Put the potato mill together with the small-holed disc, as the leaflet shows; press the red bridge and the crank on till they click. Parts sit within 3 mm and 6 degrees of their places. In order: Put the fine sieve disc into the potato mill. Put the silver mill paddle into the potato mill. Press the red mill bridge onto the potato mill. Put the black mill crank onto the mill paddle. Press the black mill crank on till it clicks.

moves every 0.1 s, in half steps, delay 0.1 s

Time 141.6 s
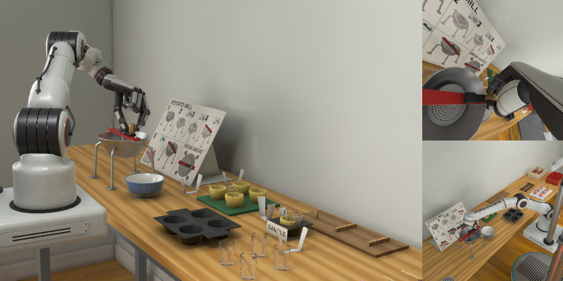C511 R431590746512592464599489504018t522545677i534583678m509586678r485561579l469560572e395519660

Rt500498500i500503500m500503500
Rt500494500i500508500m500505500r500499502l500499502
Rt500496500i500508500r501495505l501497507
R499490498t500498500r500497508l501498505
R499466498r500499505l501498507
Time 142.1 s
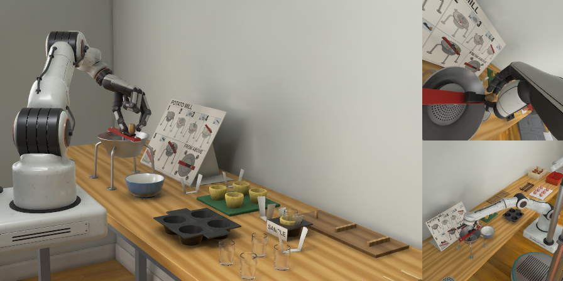C511 R431590746512592463599489504030t521540676i534591678m509592678r486558583l469557576e395519660

R499448498t500505500i500495500m500495500r500500509l501498507
R495452504507498502500t500506500
R490472509512498504500i500495500m500494500
R488486514515498506500t500504500i500494500m500494500
R486494515516496505500t500504500i500495500m500494500
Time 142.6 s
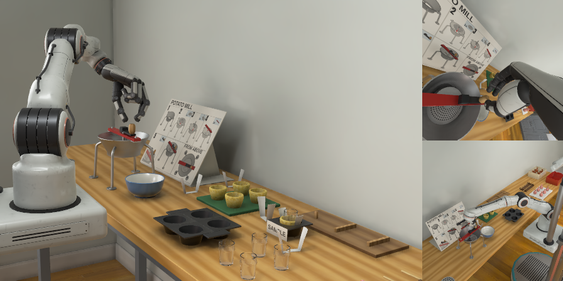C511 R430581748511594468599490505020t522546676i534587678m509587678r486557593l470555584e395516658

R486498515517496507500i500494500m500494500
R486496515519496506500t500504500i500494500m500494500
R487496517519496506500t500504500i500494500m500494500
R486496515519496506500t500504500i500494499m500494499
R486498515517496507500t500504500i500495499
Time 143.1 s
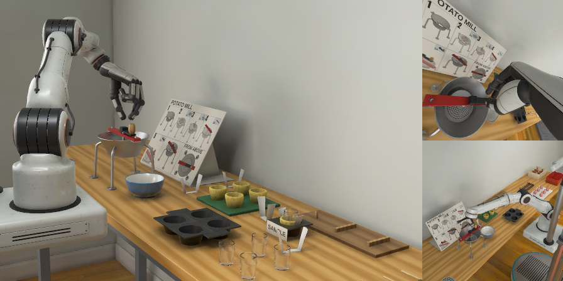C511 R426581754506598483600495507006t522551677i534578678m509578678r486557593l470555585e395510654

R486498515517496507500t499504500i500497500m500497500
R489502516516496505500t499504500
R489508512516496505500t500505500
R494516506t500502499i499498499m500499499
R496520501505500503500t501508497i499495498m500496497r500501498l501501498
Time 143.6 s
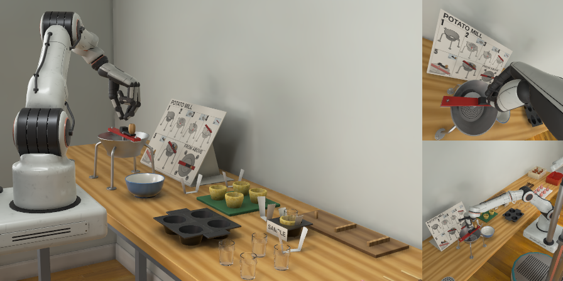C511 R422582759501600498599499511000t521557677i534574678m509573678r486557593l470555585e395504649

R497526499503500501500t501514495i498493497m499493496r500500496l501501496
R501522497t501512496i499494498m499495497r500500496l502501496
R501510497t500503499i499499500m500499500r500500496l501501496
Rt501501500i500499500r500500496l501501496
Rr500501496l500500497
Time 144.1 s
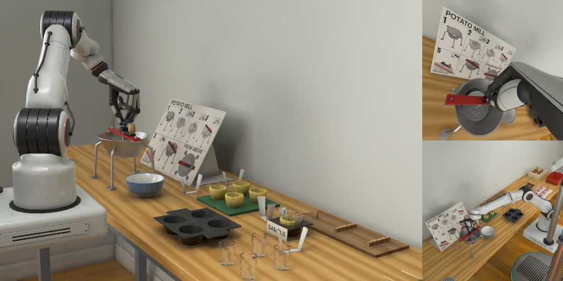C511 R422588760500600500599500511000t521559676i534572678m508572677r486557589l471556580e395504649

Rl500501498
R499500496r499502499
R499508498
R499514498l500500501
R501520496t500503499r500500501
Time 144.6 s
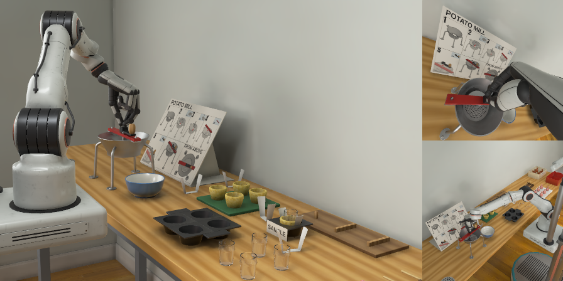C511 R422588760500600500599500511000t522558676i534572678m509572678r486559585l470558577e395505649

R503526495t501510497i498495498m500496498
R503534495t501515494i498492497m499492496r500501498l501500499
R503542495t501516494m499491496r500501497l501501497
R503548495i498491497r500501496
R504552494t502516495r500501497l500501497
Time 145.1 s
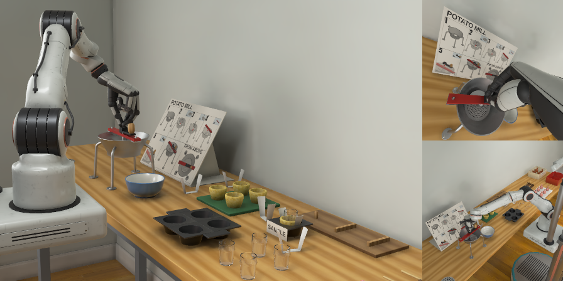C511 R421589761499600502599501511000t521560675i534572678m509571677r486559584l470558576e395504649

R504554494r499501497
Rr499501497l500501498
hold
Rt502516494r500501499
R504548494t502514495i497492497
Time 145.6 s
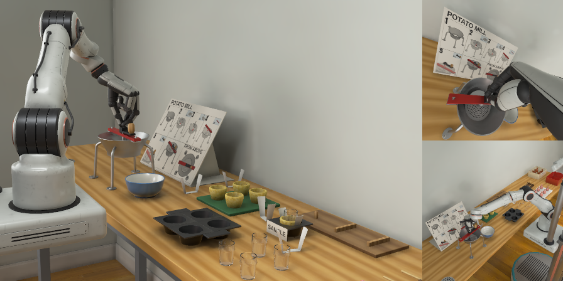C511 R421589761499600502599501511000t521560676i534572678m509571677r485560580l469560573e395504649

R504532494t501512496i497493497m500494498
R504514494t501511496i498494497m500495498
R504494494t501501499i500503500m500504500r500499502l501498503
R503472495t500486501i503518502m501518501r500498506l502496506
R502448493t499478501i501520501m500518501r500497512l501497510
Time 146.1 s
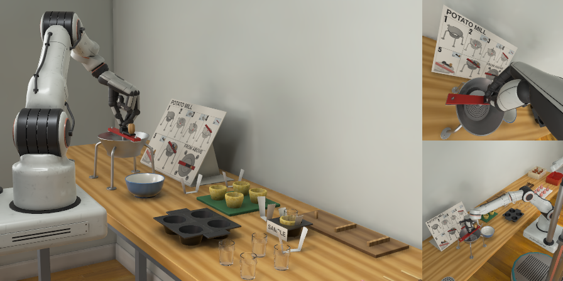C511 R422588760499600500599501511000t522559675i534574678m509573677r486560581l469558574e395505649

R504438488t499479501i500520500m500520501
R513456468i498510499r500499506l500500505
R522478451r500500503l500500502
R527494441l501499502
R526504443
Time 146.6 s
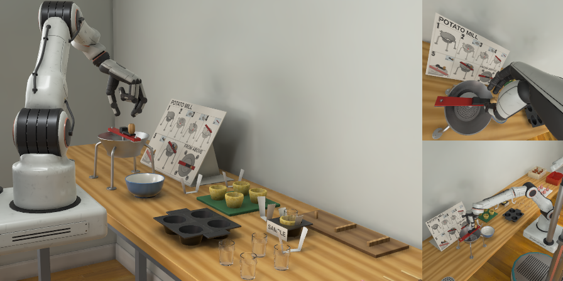C511 R425578753500600500599500511037t521537676i534596678m509596678r486557593l469556584e396498643

R519514454
R513524468
R507532483
R504536492
R501536497
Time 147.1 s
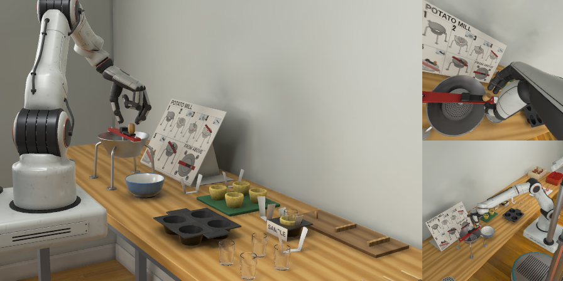C511 R429585744500600500599500511038t521537676i534596678m509596678r486557594l470555585e398492635

R499530498
R499516496
hold
hold
R499500498i500498500m500499500
Rt500504500i500494500m500495500
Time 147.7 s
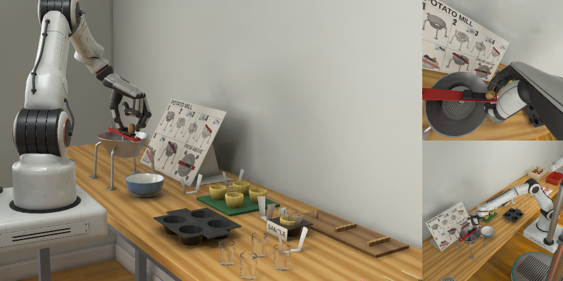C511 R429589744500600500599500511038t521537676i534596678m509596678r486557594l470555585e398493636

hold
Rt500504500i500494500m500495500
R501500497t500503501i500494500m500495500
Rt500503501i500494500m500495500
Rt500504500i500493500m500495500
